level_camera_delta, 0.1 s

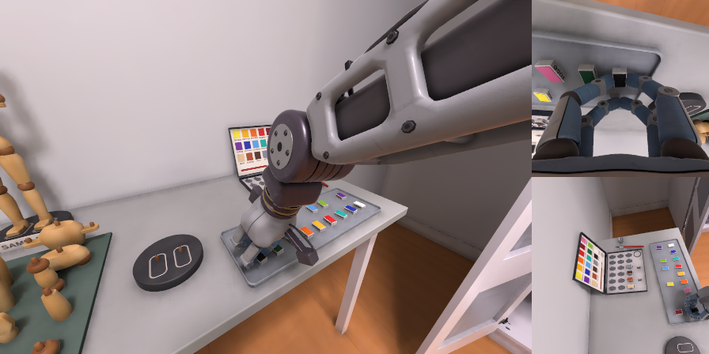R -24 277 274, -29 90 32, -73 0 -68, 13, tips 18 -14 146, 18 14 146, -18 4 142, -18 -6 142. Base. Head 18 24. Camera 303, 0 40 92, 100 0 0

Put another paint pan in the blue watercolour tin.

R500493501500500500488t500514494i500479491m500490495r500510496 B500500500
